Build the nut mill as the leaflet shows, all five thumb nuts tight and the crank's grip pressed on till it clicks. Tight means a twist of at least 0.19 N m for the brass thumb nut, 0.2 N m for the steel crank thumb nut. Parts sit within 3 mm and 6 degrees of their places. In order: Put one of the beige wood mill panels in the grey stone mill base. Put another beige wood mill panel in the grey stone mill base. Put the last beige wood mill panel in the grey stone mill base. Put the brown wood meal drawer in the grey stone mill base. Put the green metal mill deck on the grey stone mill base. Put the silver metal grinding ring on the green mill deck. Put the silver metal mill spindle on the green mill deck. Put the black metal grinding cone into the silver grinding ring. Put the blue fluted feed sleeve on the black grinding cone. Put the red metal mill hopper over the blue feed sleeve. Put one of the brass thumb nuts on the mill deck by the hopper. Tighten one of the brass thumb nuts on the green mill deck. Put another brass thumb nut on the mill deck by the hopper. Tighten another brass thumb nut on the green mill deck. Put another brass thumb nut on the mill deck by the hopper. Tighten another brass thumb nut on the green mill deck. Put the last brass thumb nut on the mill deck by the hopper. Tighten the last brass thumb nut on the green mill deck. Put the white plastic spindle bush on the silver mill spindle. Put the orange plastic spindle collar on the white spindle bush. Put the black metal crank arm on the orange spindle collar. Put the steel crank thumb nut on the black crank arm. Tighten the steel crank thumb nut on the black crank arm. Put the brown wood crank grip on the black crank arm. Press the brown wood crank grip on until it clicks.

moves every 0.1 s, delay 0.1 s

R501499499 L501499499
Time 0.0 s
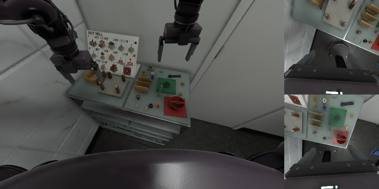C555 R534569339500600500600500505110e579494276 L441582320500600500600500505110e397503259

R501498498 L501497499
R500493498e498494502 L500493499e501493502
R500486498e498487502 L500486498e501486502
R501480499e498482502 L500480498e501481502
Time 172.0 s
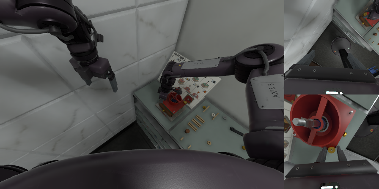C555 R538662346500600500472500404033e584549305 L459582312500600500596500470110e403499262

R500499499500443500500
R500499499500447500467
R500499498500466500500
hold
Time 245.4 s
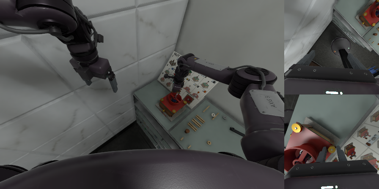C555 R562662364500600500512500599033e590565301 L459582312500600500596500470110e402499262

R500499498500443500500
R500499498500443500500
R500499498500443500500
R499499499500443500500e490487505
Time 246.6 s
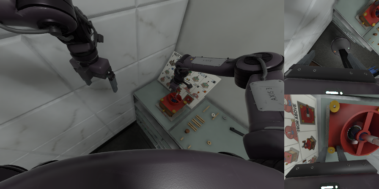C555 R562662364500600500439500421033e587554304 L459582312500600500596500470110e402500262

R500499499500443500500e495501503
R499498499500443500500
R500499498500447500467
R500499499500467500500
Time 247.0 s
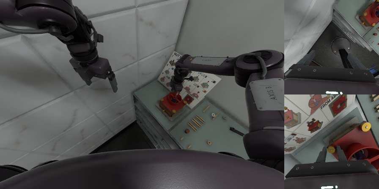C555 R562662364500600500520500402033e586553304 L459582312500600500596500470110e402499262

R499499498500488500500
hold
hold
R501499498
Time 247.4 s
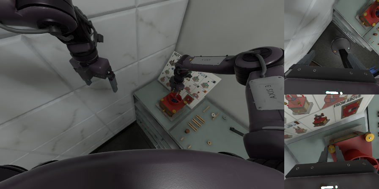C555 R561662364500600500540500408023e585551305 L459582312500600500596500470110e403499262

hold
hold
R501499498500524500500
R501499498500547500500
R501499498500555500500
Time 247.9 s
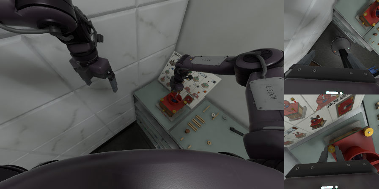C555 R562662364500600500516500401023e586552304 L459582312500600500596500470110e403499262

R501499498500556500500
R501499498500556500500
R501499497500555500500
R501499497500555500500
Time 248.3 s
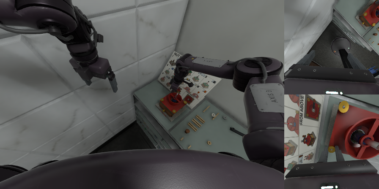C555 R562662364500600500437500423023e588558303 L459582312500600500596500470110e403499262

R501499497500556500500
R500499497500556500500
R500499496500556500500
R500499496500556500500
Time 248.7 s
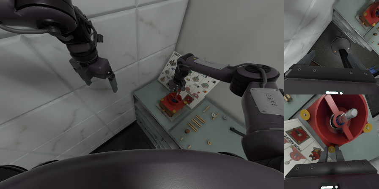C555 R562662364500600500400500496023e590563301 L459582312500600500596500470110e402499262

R500499496500555500500
R499499496500555500500
R499499496500556501500
R499499497500556501500
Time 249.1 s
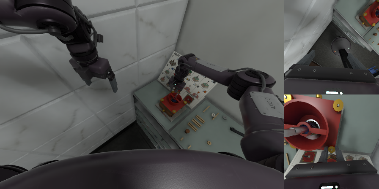C555 R562662364501600501431500572023e591568300 L459582312500600500596500470110e402499262

R499499497499555501500
R499499497500555501500
R498499497500556500500
R498499498500556500500e493506502
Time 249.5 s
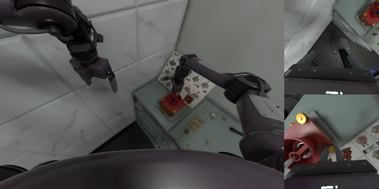C555 R562662364500600500508499600023e591572299 L459582312500600500596500470110e402499262

R498499498500555501500e494500504
R499499498500555501500
R499499498500556500500e495501502
R499499498500556500500
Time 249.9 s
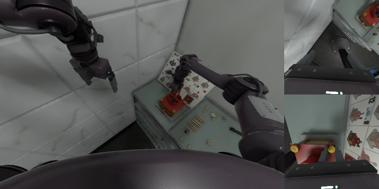C555 R562662364500600500580500561023e591574299 L459582312500600500596500470110e402499262

R499499499500555500500e495499503
R499499498500548500500
R500499499500537500500
R500499499500526501500
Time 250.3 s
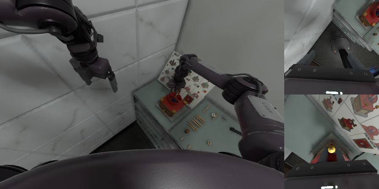C555 R562662364501600500600499490023e590574299 L459582312500600500596500470110e402499262

R500499499501518500500
R500499498501510500500
hold
hold
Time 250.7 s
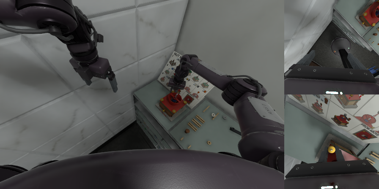C555 R562662364500600501595500469024e591575298 L459582312500600500596500470110e402499262

R500499498500501500510
hold
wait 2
R500499498500500500500
hold
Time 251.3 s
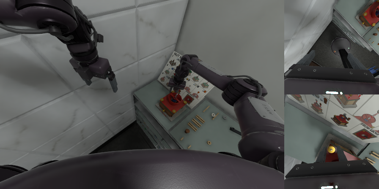C555 R562662364500600500595500468034e591575298 L459582312500600500596500470110e402499262

R499499499
hold
hold
hold
R500488499e499488504
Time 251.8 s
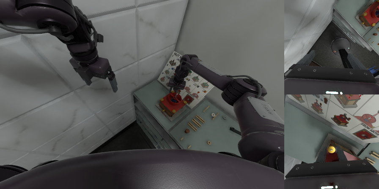C555 R562662364500600500595500469034e590575298 L459582312500600500596500470110e403499262

R501476498e502480506
R504468496e507477503
R509469492499500500500e510476500
R525480486499500499500e517476495
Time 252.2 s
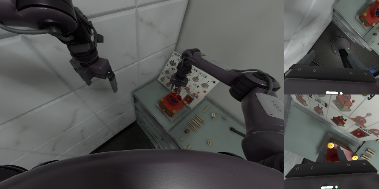C555 R563652363500600500595500469034e594568299 L459582312500600500596500470110e403499262

R540495479498500498500e523479487
R549507475497500499500e524480483
R551514473497500499500e522485482
R552517473498499499500e521492482
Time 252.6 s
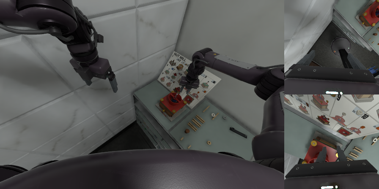C555 R581652355502600497595497469034e604558293 L459582312500600500596500470110e402499262

R550518473498496499500
R550519473497489499500
R550521473497481499500
R549522474497474500500
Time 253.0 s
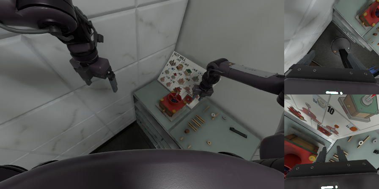C555 R603660344504600494598495480034e613557284 L459582312500600500596500470110e402499262

R549522474496469500500
R547522475496467501500
R545521476497468501500
R539517479497472501500
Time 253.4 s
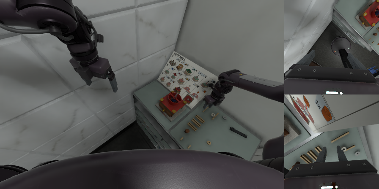C555 R625671333506599490596497526034e617559278 L459582312500600500596500470110e402499262

R531513483497478501500
R520509489498484501500
R512505493499490500500
R505501496
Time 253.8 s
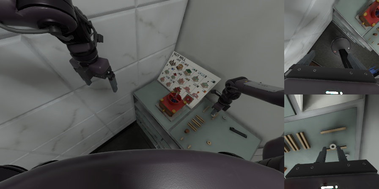C555 R637677327507599489584500554034e618561277 L459582312500600500596500470110e402499263

R501500497500499500500
hold
hold
hold
hold
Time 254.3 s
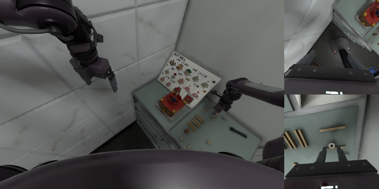C555 R638677326508599488583500556034e618562277 L459582312500600500596500470110e402499262

hold
R498498499
hold
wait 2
R497488501501500500516
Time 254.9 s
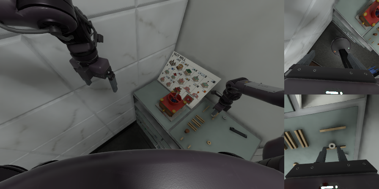C555 R638677326508599488583500556034e618562277 L459582312500600500596500470110e402499263

R496475503
R495460505501500501500
R492450509502500502500
R486449517504500502500
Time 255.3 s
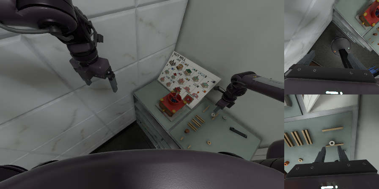C555 R636664329506599490583500556046e621557273 L459582312500600500596500470110e402499262

R482454523505500503500
R482461523505500504500
R485469519504500503500
R490478513503500502500
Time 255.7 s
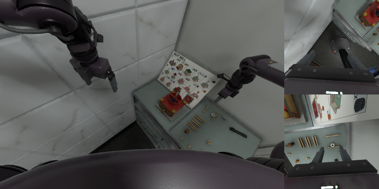C555 R630646338502600498583500556050e623551270 L459582312500600500596500470110e402499263

R494486507
R496492502501500501500
hold
R499498499
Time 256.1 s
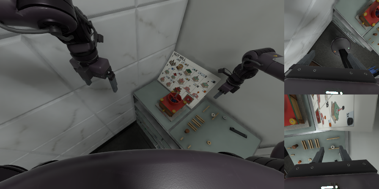C555 R627641342500600500583500556050e622550271 L459582312500600500596500470110e402499262

hold
hold
hold
R502508493499500499483
R507519487497500498500
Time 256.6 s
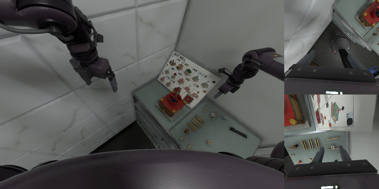C555 R628641342500600500583500556050e622550271 L459582312500600500596500470110e402499262

R514530477495500497500
R519537472495500496500
R517544474495500496500
R512547481496500497500
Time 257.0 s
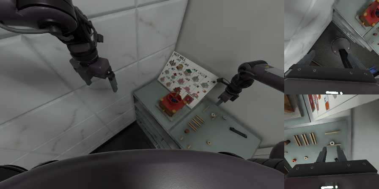C555 R634656332505600493583500556033e623554270 L459582312500600500596500470110e402499262

R507544488498500498500
R504536491499500498500
R502524494e492509512
R501514496e494505510
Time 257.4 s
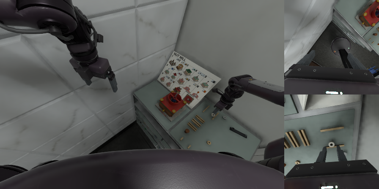C555 R638674327508599489583500556033e620561274 L459582312500600500596500470110e402499262

R500505498500500500500e495504506
R499501497
R499499499
hold
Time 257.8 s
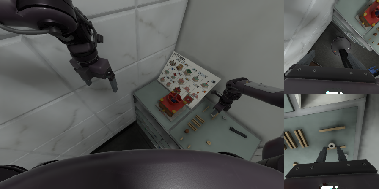C555 R638677327508599488583500556033e618563277 L459582312500600500596500470110e402500263

R499499499
hold
R499500498
R500507497
R500515497
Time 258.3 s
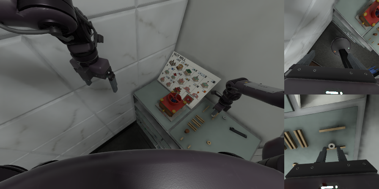C555 R638678327508599489583500556033e618563277 L459582312500600500596500470110e402500263

R500516497
R500512498
R500506499
hold
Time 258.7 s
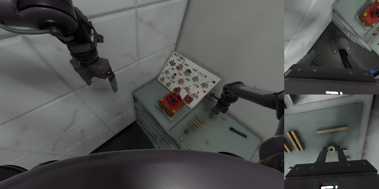C555 R639685326508599488583500556033e616567278 L459582312500600500596500470110e402500263

R499498498
R499498498500500500467
hold
hold
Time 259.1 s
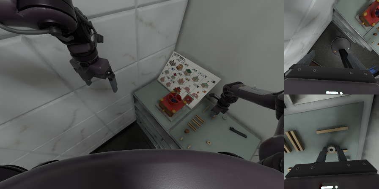C555 R639685326508599488583500556033e616567279 L459582312500600500596500470110e402500263

hold
hold
hold
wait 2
R498487499
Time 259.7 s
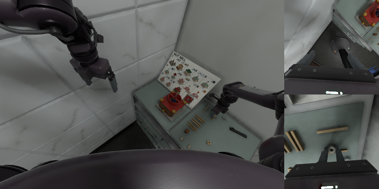C555 R639685326508599488583500556023e616567279 L459582312500600500596500470110e402500263

R495474501
R483464504
R470460505500499500500
R459460507
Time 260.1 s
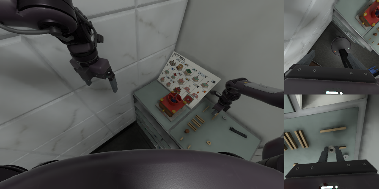C555 R636675327508599489583500556023e619562275 L459582312500600500596500470110e402500262

R452463509499498500500
R449465510e495488511
R449466510500498500500e494487512
R449467509e491488514
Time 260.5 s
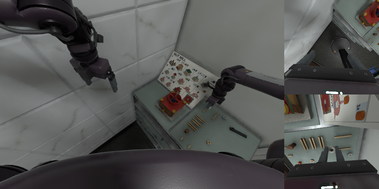C555 R616659331508599489581500558023e620555275 L459582312500600500596500470110e402500263

R449467509499498500500e486484520
R448468509e481477524
R448468510500498500500e477473525
R448468510e474474525
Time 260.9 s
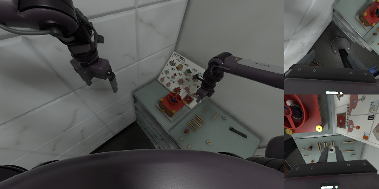C555 R594645336509599489580500560023e615547281 L459582312500600500596500470110e402499263

R447469510500499500500e471475525
R449472509499498500500e467475524
R453475509e466476521
R460486507500499500500e471488518
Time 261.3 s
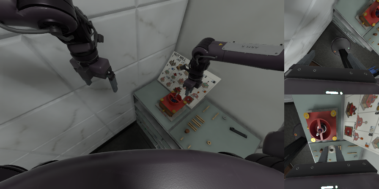C555 R572632341509599489578500563023e604536291 L459582312500600500596500470110e402499262

R469497505e478498515
R483506502500499501500
R495510500
R500508498
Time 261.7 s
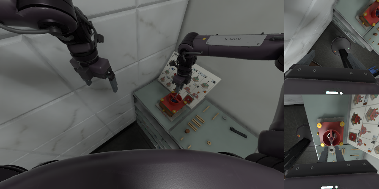C555 R559629343509599489577500564023e595533297 L459582312500600500596500470110e403499262

R501503499
hold
hold
hold
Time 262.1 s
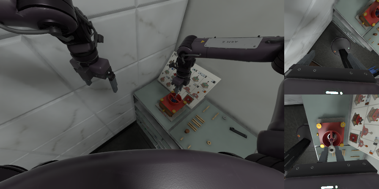C555 R558632343509599489577500564023e595534297 L459582312500600500596500470110e402499262

hold
hold
R501500498
hold
hold
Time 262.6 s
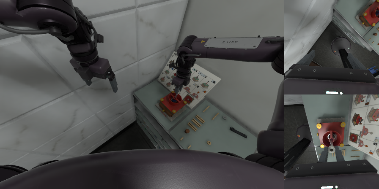C555 R559632343509599489577500564023e595534297 L459582312500600500596500470110e403499262

hold
R500509499
R501519499
R501519498
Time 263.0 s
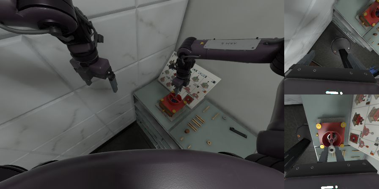C555 R559635343509599489577500564023e595535297 L459582312500600500596500470110e403499263

R500514499
R499510499
R499506498
hold
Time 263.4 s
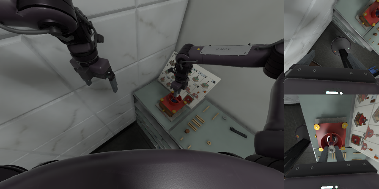C555 R559641343509599489577500564023e594539299 L459582312500600500596500470110e402499262

hold
R500499499
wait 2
R500500499
R500502499
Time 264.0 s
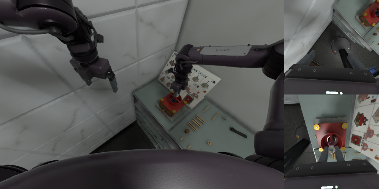C555 R559641343509599489577500564023e594539299 L459582312500600500596500470110e402499262

R500503499
R499504499
R499505499
R500505498
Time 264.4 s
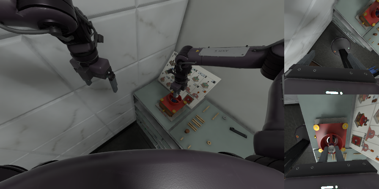C555 R559643343509599489577500564023e594540299 L459582312500600500596500470110e402499262

R500505498
R500505499
R500505499
R500505498
